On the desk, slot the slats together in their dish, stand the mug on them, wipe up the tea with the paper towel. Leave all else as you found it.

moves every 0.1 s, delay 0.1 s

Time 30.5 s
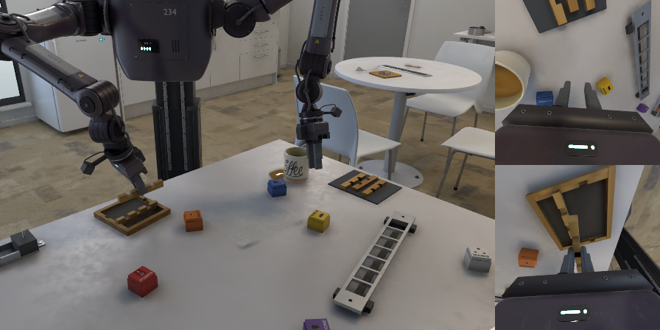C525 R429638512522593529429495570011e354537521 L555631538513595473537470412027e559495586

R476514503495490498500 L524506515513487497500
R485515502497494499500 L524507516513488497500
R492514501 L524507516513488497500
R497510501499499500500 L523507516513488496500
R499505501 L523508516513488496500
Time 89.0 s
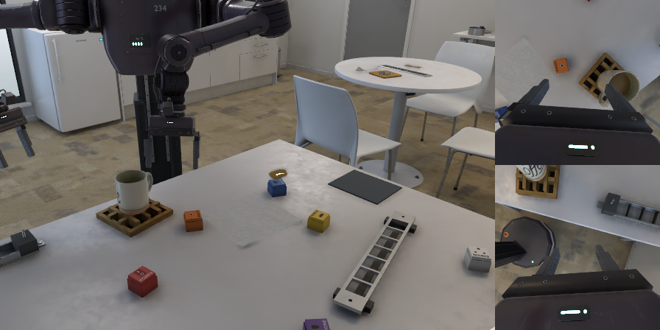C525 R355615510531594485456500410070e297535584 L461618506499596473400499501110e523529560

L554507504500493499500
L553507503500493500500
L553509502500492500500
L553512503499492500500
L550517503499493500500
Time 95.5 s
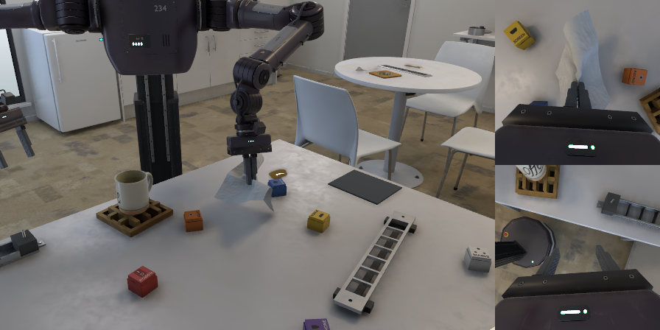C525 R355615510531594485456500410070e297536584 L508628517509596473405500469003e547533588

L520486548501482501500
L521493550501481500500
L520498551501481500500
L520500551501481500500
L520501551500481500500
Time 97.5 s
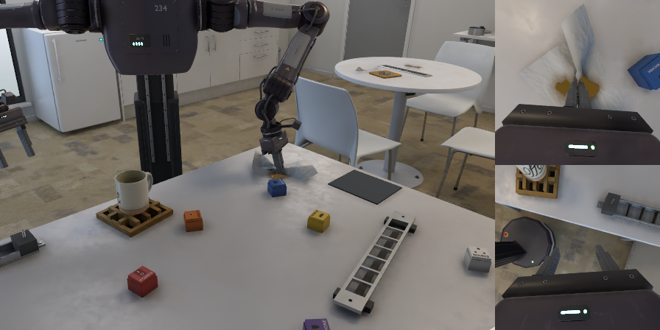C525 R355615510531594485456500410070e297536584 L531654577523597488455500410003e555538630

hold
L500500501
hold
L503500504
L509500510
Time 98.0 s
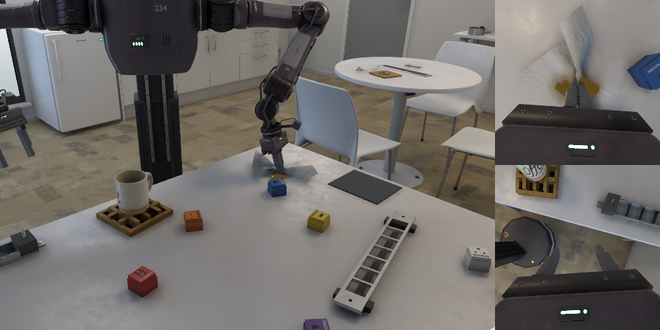C525 R355615510531594485456500410070e297536584 L532654578523597488455500411003e555538630

L514500506
L518500493
L512500482
L497499478
L483499484
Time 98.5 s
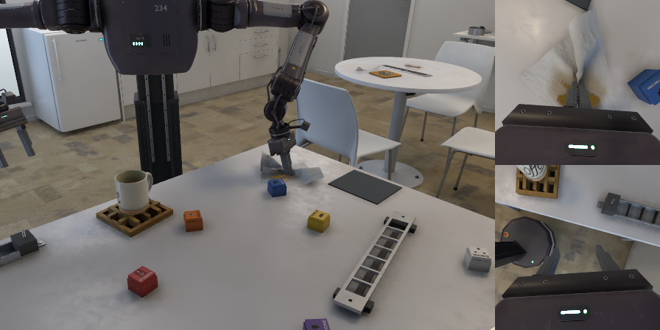C525 R355615510531594485456500410070e297535583 L536654573523597489455500411003e555538629

L474500494
L469500502
L468500505
L472500510
L477500517
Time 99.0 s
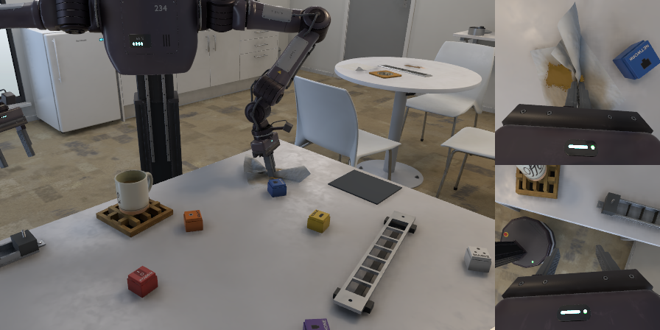C525 R355615510531594485456500410070e297536584 L521654573524596488455500411003e555542618

L486500525
L496500530
L506500530
L515500527
L521500522
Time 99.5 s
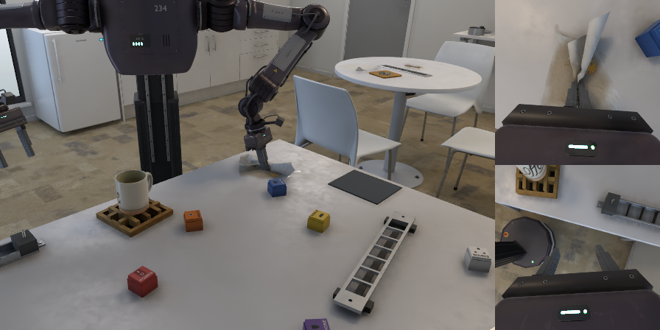C525 R355615510531594485456500410070e297536584 L519654586524597489455500410003e555540627

L526500517
L529500510
L531500503
L530500496
L528500490
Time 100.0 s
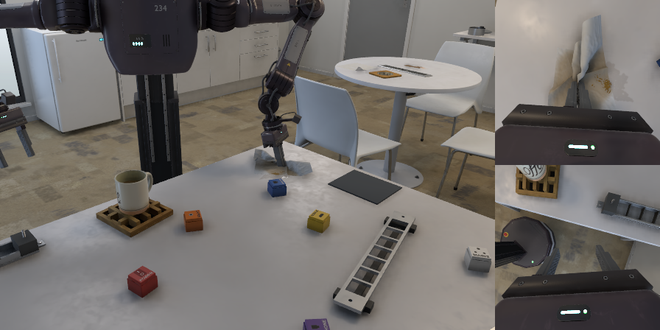C525 R355615510531594485456500410070e297535583 L536654591523597488455500411003e553533645

L525500484
L521500478
L515499474
L508499472
L500500472
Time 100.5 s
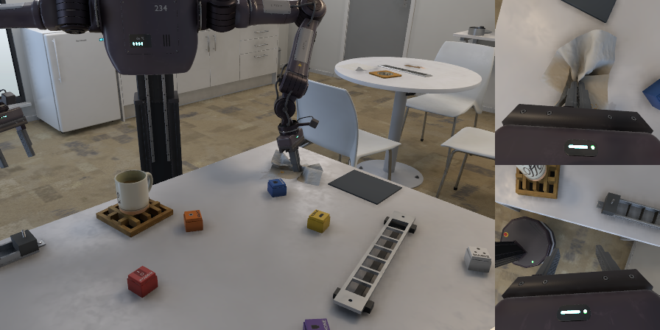C525 R355615510531594485456500410070e297535583 L546654578523597488455500411003e554535638

L491500474
L481499482
L473499492
L469500500
L469500504
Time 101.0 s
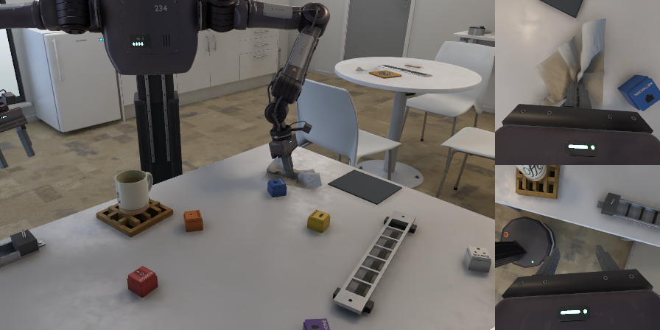C525 R355615510531594485456500410070e297536584 L535654570523596488455500410003e556540626

L469500505
L469500504
L471500507e499506481
L473500513e500504485
L481500520
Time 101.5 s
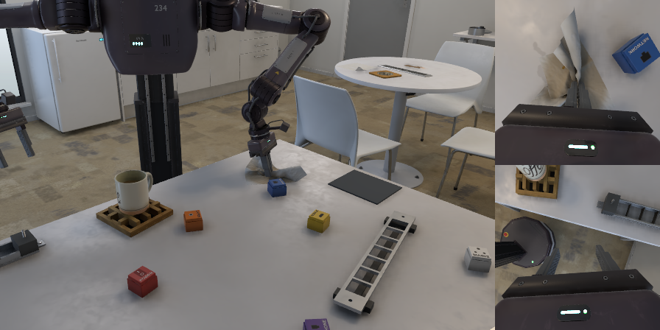C525 R355615510531594485456500410070e297535584 L520654573524596488455500411003e555543619

L493500527
L504500530
L513500529
L516500524
L515500518
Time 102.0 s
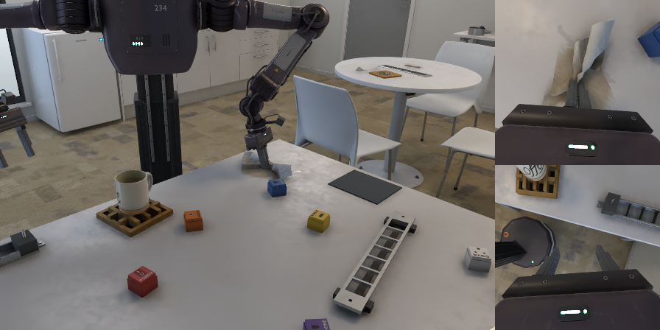C525 R355615510531594484456500410070e297535584 L521654588523597488455500410003e555538633

L511500511
L505500505
hold
hold
hold
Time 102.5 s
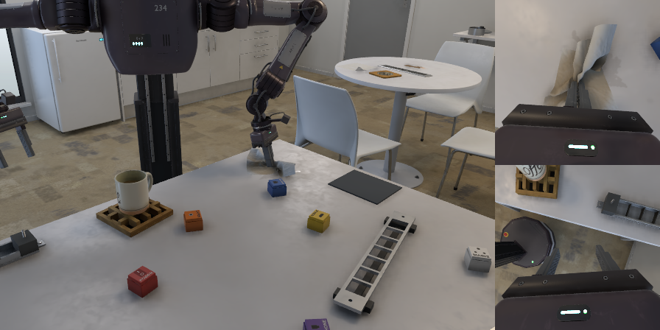C525 R355615510531594485456500410070e297535583 L523654591523597488455500411003e554536637

hold
hold
L500501501
hold
hold
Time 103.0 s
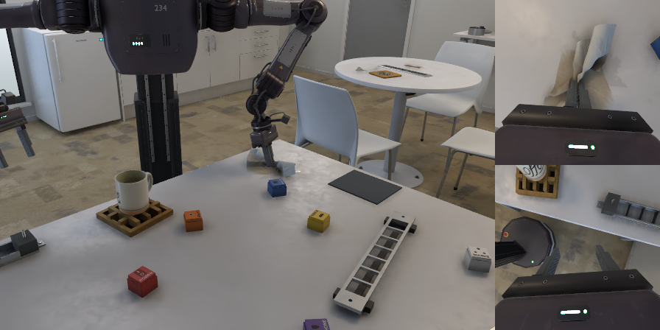C525 R355615510531594485456500410070e297535584 L523654591524596488455500410003e554536637

L495501496
L488501491
L483501484
L482500478
L485500474
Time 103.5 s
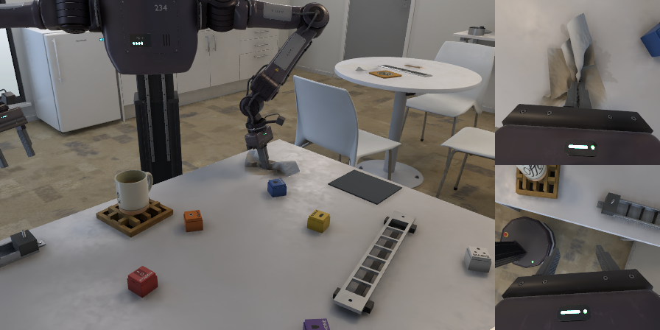C525 R355615510531594485456500410070e297535583 L517654584523597488455500411003e555541626

L491501472
L503500474
L515500478
L524500487
L530500494
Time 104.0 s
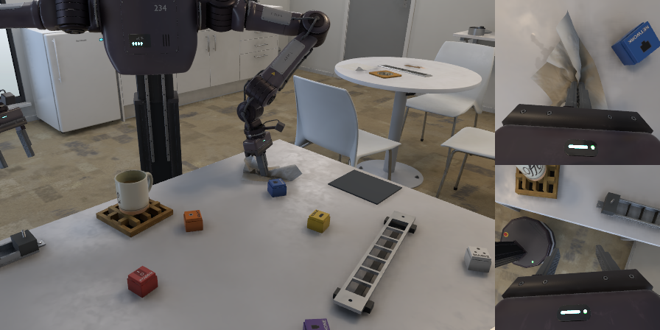C525 R355615510531594485456500410070e297535584 L521654572523597489455500410003e555543618

L531500498
L531500498
L531500498
L530500498
L530500501
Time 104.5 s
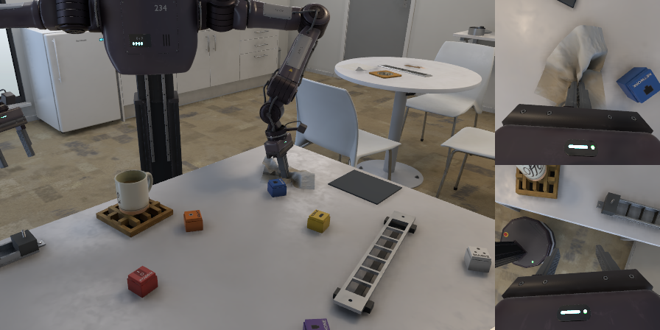C525 R355615510531594485456500410070e297535584 L538654570523597489455500411003e555539627

L529500506
L522500515
L513500524
L503500530
L496500531
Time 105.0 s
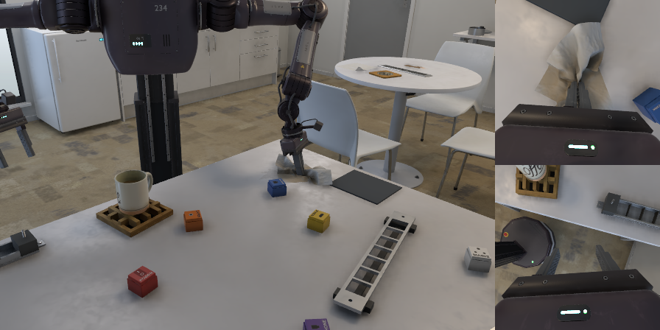C525 R355615510531594485456500410070e297535584 L547654579523597488455500410003e554535639

L490500529e495493520
L484501526e495496516
L479501522
L475501519
L472501513
